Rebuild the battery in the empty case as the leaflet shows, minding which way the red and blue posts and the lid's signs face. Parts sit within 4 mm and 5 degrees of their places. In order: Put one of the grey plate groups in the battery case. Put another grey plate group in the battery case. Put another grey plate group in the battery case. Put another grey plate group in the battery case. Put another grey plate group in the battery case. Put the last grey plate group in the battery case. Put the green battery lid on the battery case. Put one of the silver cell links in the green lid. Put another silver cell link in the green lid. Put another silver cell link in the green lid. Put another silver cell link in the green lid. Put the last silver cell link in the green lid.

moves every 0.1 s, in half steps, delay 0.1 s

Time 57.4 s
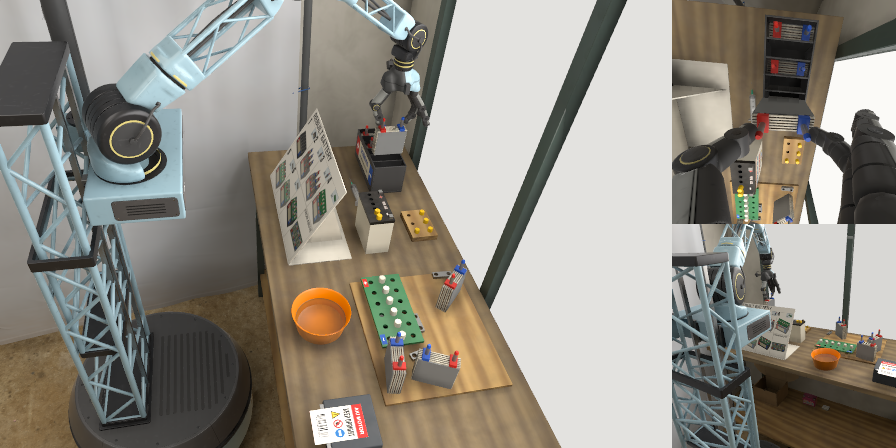C543 R566725618501600500597499523067t500453676i530601675m500543678r470600675e485598557

R499508504500502500500
R499500498
hold
hold
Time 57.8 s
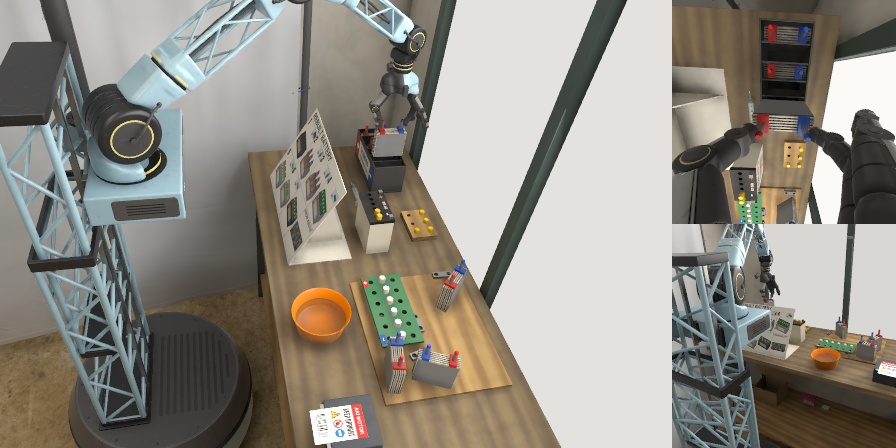C543 R566728619501600500598499521067t500453676i530601675m500543678r470600675e485601559

hold
hold
hold
hold
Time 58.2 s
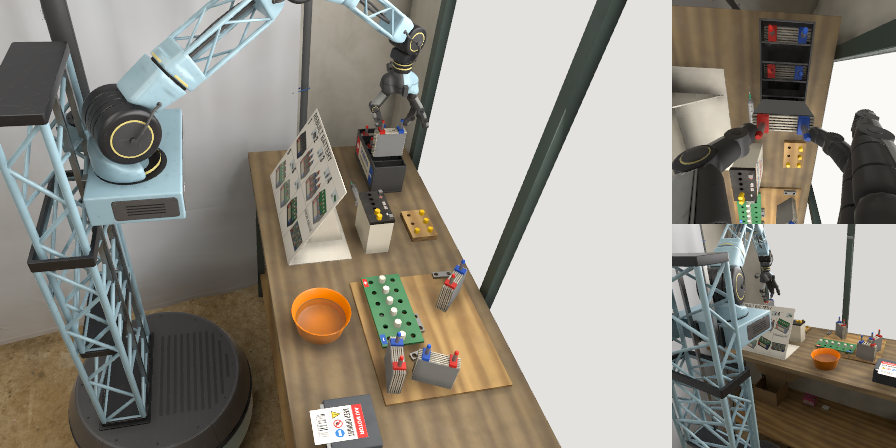C543 R566728619501600500598499521067t500453676i530601675m500543678r470600675e485600559

R500500500
R501506502
R501510502
R500508500
